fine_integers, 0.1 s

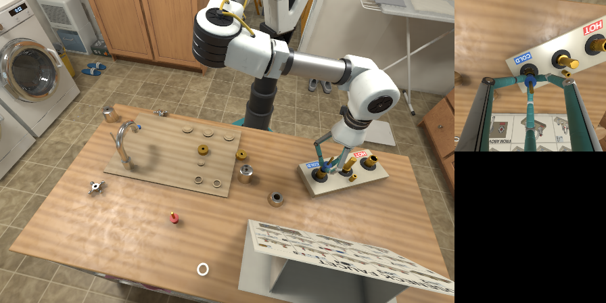R 572 -247 97, 4 3 -100, 94 32 5, 14, tips 0 -15 199, 12 8 199, -10 6 199. Base. Camera 699 -757 698, -47 36 -81, 55 83 5
57162,-24680,9715,18160,25433,807,1427,0,-1456,19874,1195,796,19924,-998,608,19855,0,0,0

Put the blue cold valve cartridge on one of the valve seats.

57097,-24646,9428,18160,25431,807,0,-100,-456,19574,-404,-204,19324,302,108,19455,-2,-7,0
